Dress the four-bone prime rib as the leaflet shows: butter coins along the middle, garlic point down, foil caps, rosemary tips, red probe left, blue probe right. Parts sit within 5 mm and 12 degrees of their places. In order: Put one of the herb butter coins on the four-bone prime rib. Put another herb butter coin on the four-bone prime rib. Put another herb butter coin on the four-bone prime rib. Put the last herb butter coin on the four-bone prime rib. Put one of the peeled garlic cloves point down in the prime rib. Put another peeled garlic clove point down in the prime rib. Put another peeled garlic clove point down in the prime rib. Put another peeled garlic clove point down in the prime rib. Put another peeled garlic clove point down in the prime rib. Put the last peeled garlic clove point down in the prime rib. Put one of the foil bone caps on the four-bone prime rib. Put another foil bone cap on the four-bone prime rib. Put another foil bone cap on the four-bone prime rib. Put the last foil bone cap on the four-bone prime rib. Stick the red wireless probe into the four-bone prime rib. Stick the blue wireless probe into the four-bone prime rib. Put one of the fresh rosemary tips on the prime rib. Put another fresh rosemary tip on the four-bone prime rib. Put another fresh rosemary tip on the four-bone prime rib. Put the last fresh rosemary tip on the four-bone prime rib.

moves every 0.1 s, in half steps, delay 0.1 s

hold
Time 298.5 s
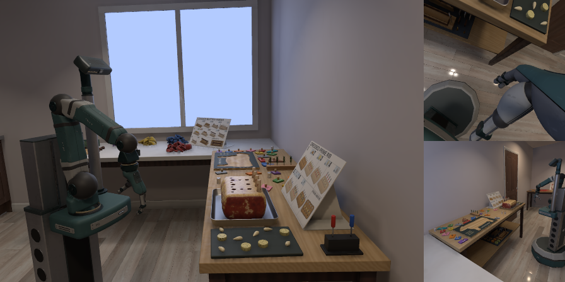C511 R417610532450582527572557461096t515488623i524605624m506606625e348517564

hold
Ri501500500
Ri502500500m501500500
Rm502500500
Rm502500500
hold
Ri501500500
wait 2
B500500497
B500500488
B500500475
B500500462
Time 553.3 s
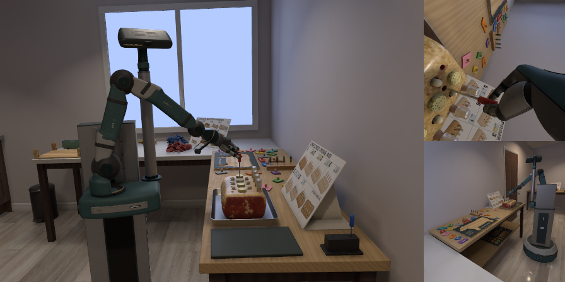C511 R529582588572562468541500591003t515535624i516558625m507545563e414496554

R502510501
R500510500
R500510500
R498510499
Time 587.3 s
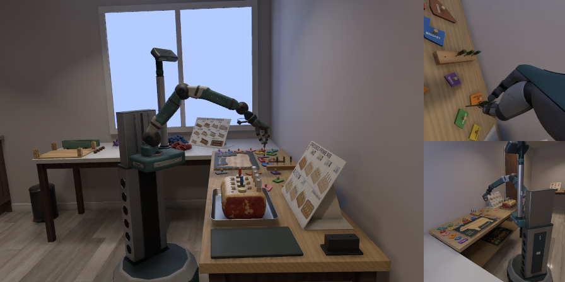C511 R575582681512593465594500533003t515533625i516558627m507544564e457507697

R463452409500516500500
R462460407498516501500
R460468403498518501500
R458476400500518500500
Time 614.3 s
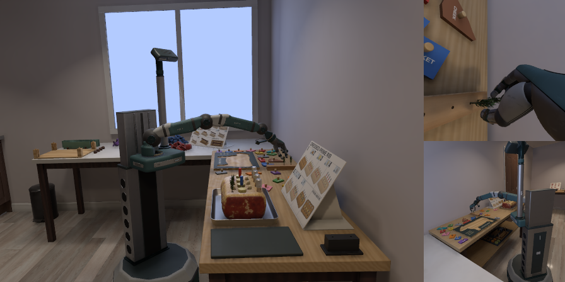C511 R614619723532587461577500564017t515524624i515569626m506543574e491557713

R500500500
Rt500504500i500494500
hold
Rt500504501i500494500
Rt500504501i501494500
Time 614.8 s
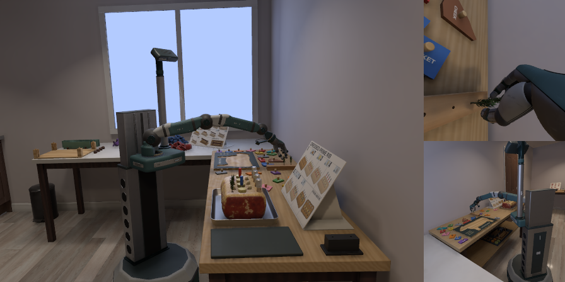C511 R614619723532587461577500564013t515526624i515565626m506543574e491557713

Rt500504500i501494500
Rt500506500i501494500
Rt500506500i501494500
Rt500502499i500497499
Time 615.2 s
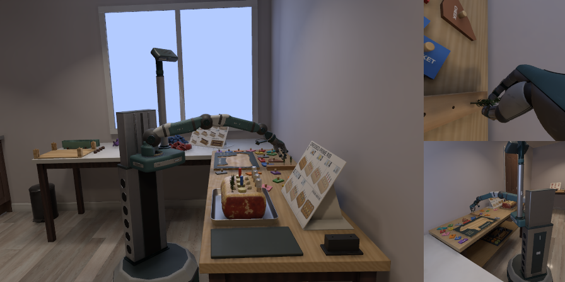C511 R614619723532587461577500564006t515531625i516559626m506543574e491557713

Rt501506498i501493497m500500498
Ri501493497m500500497
Rt501509498i501492498m500500497
Ri501493498m500500497
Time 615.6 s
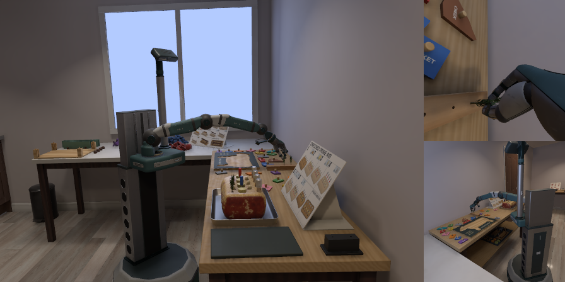C511 R614619723532587461577500564004t515531625i516557625m507543572e491557713

Rm500500497
Rm500500497
hold
R500498500m500500497
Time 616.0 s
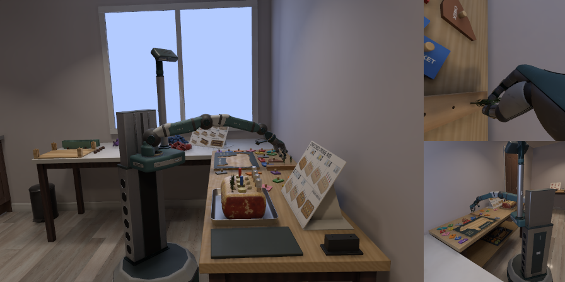C511 R614619723532587461577500564004t515532625i516557626m507543568e491557713

R500488500
R499476498
R495462496m500501498
R491456487500502500500
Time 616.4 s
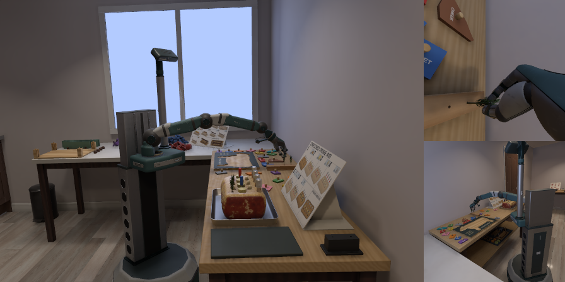C511 R614615722532587461577500564004t515532625i516557626m507544566e490554712

R477458465500506500500
R462466441500508500500
R449468425500510500500
R444468419500512500500
